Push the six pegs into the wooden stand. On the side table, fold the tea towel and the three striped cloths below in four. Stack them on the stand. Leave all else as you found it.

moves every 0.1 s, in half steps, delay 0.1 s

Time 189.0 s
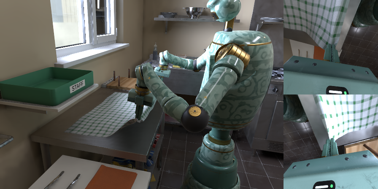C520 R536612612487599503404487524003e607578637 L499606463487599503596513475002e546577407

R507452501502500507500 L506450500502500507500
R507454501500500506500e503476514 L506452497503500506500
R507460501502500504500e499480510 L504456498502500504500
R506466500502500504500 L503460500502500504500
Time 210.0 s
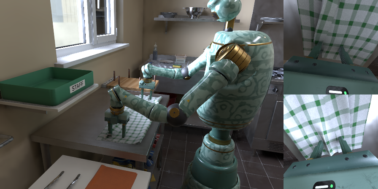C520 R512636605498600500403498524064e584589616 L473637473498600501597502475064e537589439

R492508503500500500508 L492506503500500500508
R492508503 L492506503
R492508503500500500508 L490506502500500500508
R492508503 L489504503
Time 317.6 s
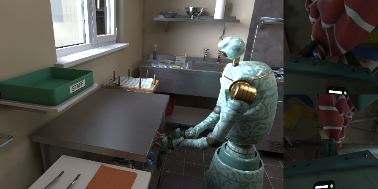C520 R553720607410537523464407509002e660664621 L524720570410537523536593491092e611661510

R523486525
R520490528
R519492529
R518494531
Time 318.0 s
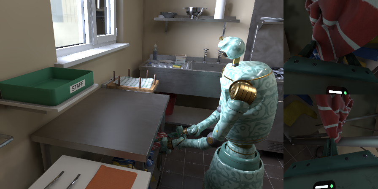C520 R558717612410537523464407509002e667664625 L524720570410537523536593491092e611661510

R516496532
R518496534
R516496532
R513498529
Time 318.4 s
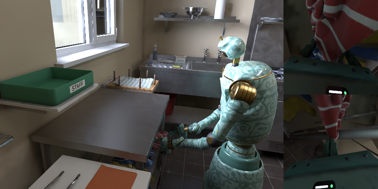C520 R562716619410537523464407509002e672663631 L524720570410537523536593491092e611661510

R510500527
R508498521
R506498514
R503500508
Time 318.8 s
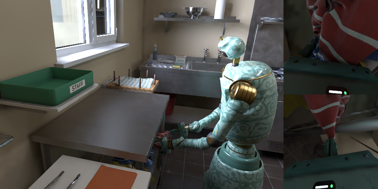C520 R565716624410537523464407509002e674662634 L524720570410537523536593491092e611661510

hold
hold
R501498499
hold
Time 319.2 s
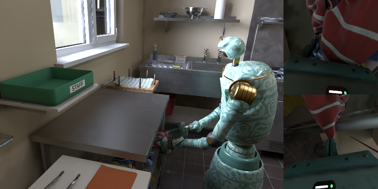C520 R565716626410537523464407509002e674661635 L524720570410537523536593491092e611661510

hold
hold
L514498497
L531498494500500500496
L548498488500500503500
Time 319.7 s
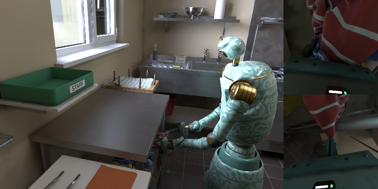C520 R565716625410537523464407509002e675661635 L525720570410537523536593491092e612661509

L556498485502500504495
L562498484502500504500
L562498484502500504493
L562498490502500507500
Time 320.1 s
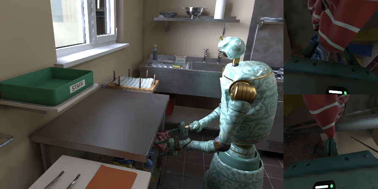C520 R565716625410537523464407509002e675661635 L537720567409535523534594491086e621663503

L561498492500500508494
L558498494502500507500
L548496499502500507497
L537498502502500507500
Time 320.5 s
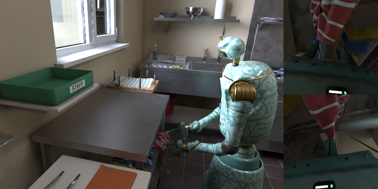C520 R565716625410537523464407509002e675661635 L550719565408531524530595492073e630664498

L527498504
L516498501
L506498500501500501500
L500500500
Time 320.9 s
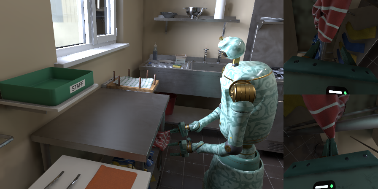C520 R565716625410537523464407509002e675661635 L556719565407528524527596493070e634664498

hold
hold
L500500508
L499502518
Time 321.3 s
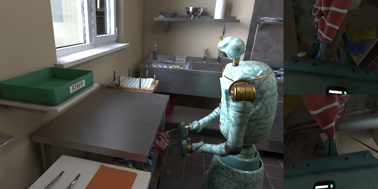C520 R565716625410537523464407509002e675661635 L556719566407527524526596493070e634664498

L496504527499500501500
L494506533
L488506536501500501500
L484504531501500501500
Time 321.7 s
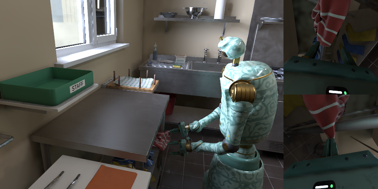C520 R565716625410537523464407509002e675661635 L555720571407527524526596493070e632664504

L477502527
L471502522500500503500
L468500519
L468498516
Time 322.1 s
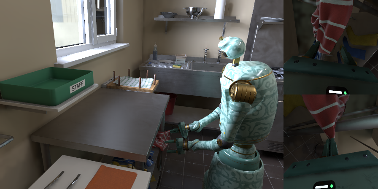C520 R565716625410537523464407509002e675661635 L550721577406525524524597494070e626663512

L468496513501500501500
L468490511502500504497
L478478506502500507500
L489466503502500507500
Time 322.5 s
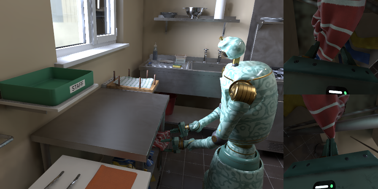C520 R565716625410537523464407509002e675661635 L543720580406523524522597494067e620661517

L497460500502500507500
L503460500502500510497
L504460498502500510500
L503458497503500511500
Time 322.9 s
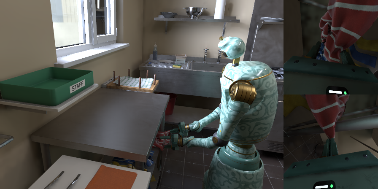C520 R565716625410537523464407509002e675661635 L542712581405517525516599496064e622662514

L500464497503500511500
L494468497502500510496
L493476496502500507500
L493482496503500506500
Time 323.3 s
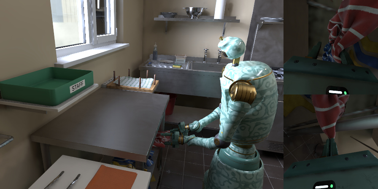C520 R565716625410537523464407509002e675661635 L542704580404510525509600497060e623663511

hold
hold
hold
L500498500
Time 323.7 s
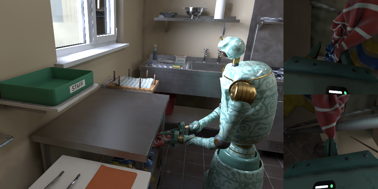C520 R565716625410537523464407509002e675661635 L541702580403507525507600498060e623663510

hold
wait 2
L491498497499500501500
L484494496500500503495
L477490492502500504500
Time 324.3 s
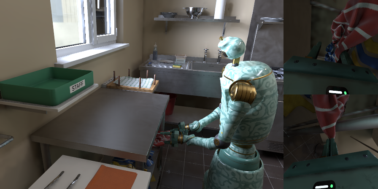C520 R565716625410537523464407509002e675661635 L540702580403507525506600498060e622663510

L474490486502500504495
L475490479502500504500
L480490472
L485490469500500503500
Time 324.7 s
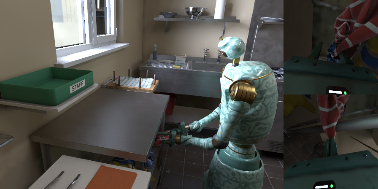C520 R565716625410537523464407509002e675661635 L535700577403504525503600499053e619663508

L487492468500500503497
L489494471
L492496473
L495496479
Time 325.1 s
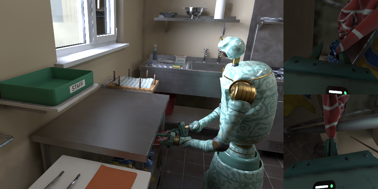C520 R565716625410537523464407509002e675661635 L531699570403502525502600499051e618663503

L497498486
L498500493
L500500497
hold
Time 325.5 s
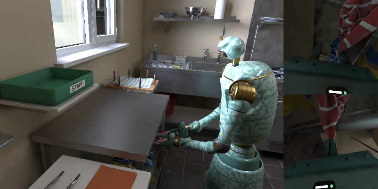C520 R565716625410537523464407509002e675661635 L530699567403502525502600499051e618663500

hold
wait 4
L500504500500500500475
L500512500500500500460
L500514500499500499461
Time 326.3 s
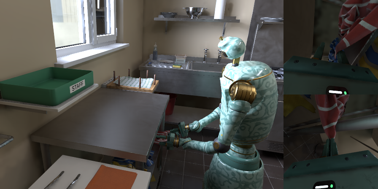C520 R565716625410537523464407509002e675661635 L530699567403502525502600499024e618663500

L501512499
L501506499
hold
hold
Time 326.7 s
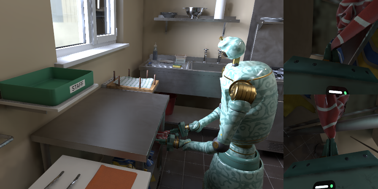C520 R565716625410537523464407509002e675661635 L531702567403503525503600499002e617663501

hold
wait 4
R500494500 L500494500e496494499
R499482501e504486493 L500482500e499482501
R499468501e507474484 L500466500e503468503
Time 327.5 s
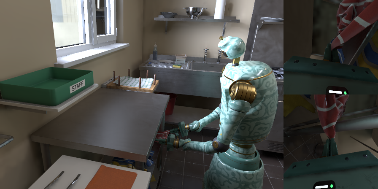C520 R565715625410537523464407509002e675661635 L530701567403503525503600499002e617662501

R500458500e508464483 L500456500e506458506
R501450499e510460484 L500448500e506454503
R501444499e511460486 L500444500e507454501
R500450500501500501500e508460486 L500450500e506454503
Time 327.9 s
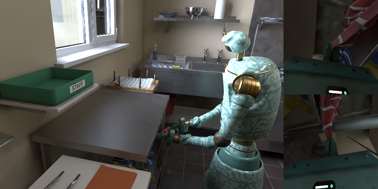C520 R565705625410537523464407509002e676654632 L530690567403503525502600499002e618654501

R500454500e505460489 L500454500501500501500e504454504
R501460501e504460490 L500460500e502454507
R501460501e504460490 L501460499e503454506
R501458499e503460489 L501458499e503454506
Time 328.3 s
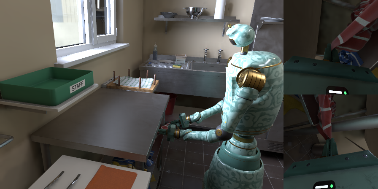C520 R565695626410536523465407508002e678645629 L530681567403502525502600499002e619644502

R501458499e503460489 L500458500e503454506
R500460500e501460490 L500460500e502454504
R500458500e503460491 L500458500e502454504
R501458499e504460490 L501458501e502454504
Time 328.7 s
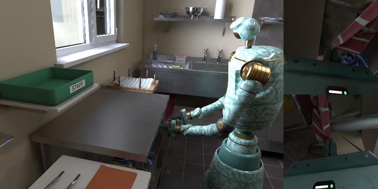C520 R565686626410536523465407508002e678636627 L530672567403502525502600499002e619634503

R501462499e503460489 L503462500e503456506
R501462499499500499500e501460490 L501462499500500497500e503456506
R501464501e501460490 L500464500e502452507
R501472501e498460487 L500470500e496450516
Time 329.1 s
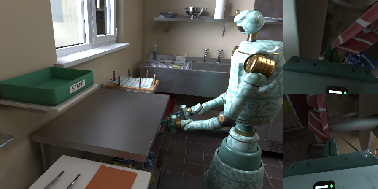C520 R565677625410537523464407509002e679628625 L530663567403503525503600499002e620624504

R501484499e497472486 L501484499e495464514
L501496499
hold
hold
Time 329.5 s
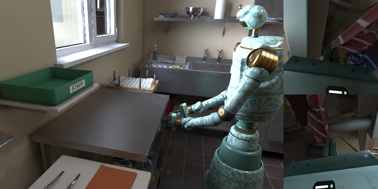C520 R565675625410537523464407509002e678622622 L531661567403503525503600499002e619616506

hold
hold
hold
hold
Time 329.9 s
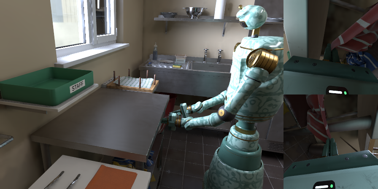C520 R565675625410537523464407509002e679622623 L531661567403503525503600499002e619617506

hold
hold
hold
hold
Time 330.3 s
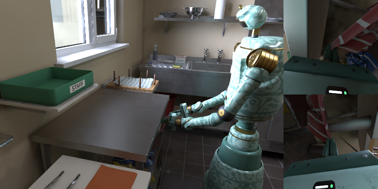C520 R565674625410537523464407509002e679622623 L530660567403503525503600499002e619617506

hold
R506494497 L518500493499500499500
R508486494 L536500482497500494500
R511474488 L553498471498500490500
R512464484 L563494466498500487500
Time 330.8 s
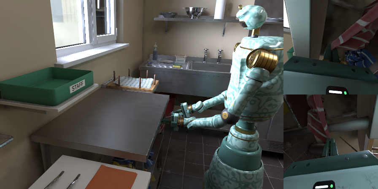C520 R566673624410537523464407509002e680622622 L536661564403507525507600498002e623618502

R515454481 L564488462497500486500
R515442478500500500500 L560480458495498485500
R514434477 L547470459497498483500
R512428476 L534460461495500482500
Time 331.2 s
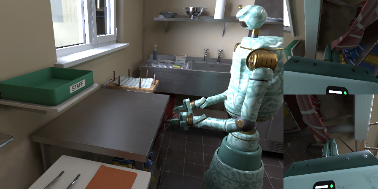C520 R569662620410537523464407509002e686621623 L549657555405519524519598495002e637621488

R509426476500502500500 L525448465494500480500
R507424479 L518440470495500482500e513492457
R504422484499500499500 L509436479497500483500
R501422490500500497500 L505434486495500485500
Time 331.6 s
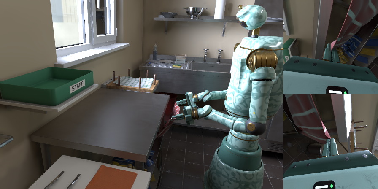C520 R571648615410538523463407509002e690621623 L553647549408532523531595492002e645620477

R498422493498500496500 L503434491495500487500
R497422494498500493500 L498430493498500490500
R498424496498500493500 L497428494497500492500
R497422497497500492500 L497426494497500492500
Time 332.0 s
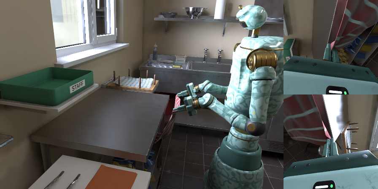C520 R571629613412542523459409510002e688621623 L554631546412542522540591490002e643619475

R497424497497500492500 L498426496498500493500
R497424497500500492500 L498424496498500493500
R496426499500502492500 L497422497497500492500
R496428499498502493500 L496422499497500492500e467504552
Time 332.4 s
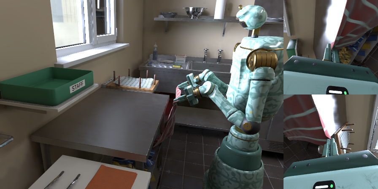C520 R571612613415548522454412511002e680622618 L554615545415547522546588488002e640620480

R496436499498500493500 L496432499498500493500e467502554
R496444502498500493500 L496440499500500494500
R496458502498500496500e454494478 L496452502
R499470501e466494495 L497466503500500497500
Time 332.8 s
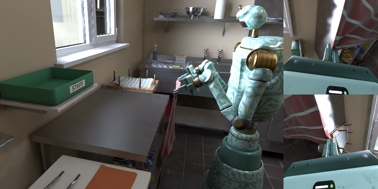C520 R570599613417552521449415513002e667622608 L552600544417552521550586487002e633621491

R499482501499500499500e480496498 L499480501
R500494500e491498497
hold
hold
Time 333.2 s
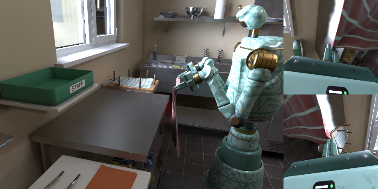C520 R569596613418553521449415513002e663621607 L552597545418553521551585487002e631621497

hold
hold
hold
hold
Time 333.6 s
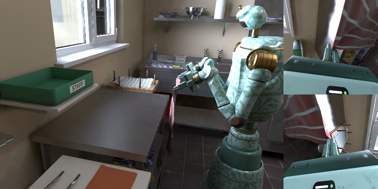C520 R569596613418553521449415513002e663621607 L552597545418553521551585487002e631621497

hold
hold
hold
hold
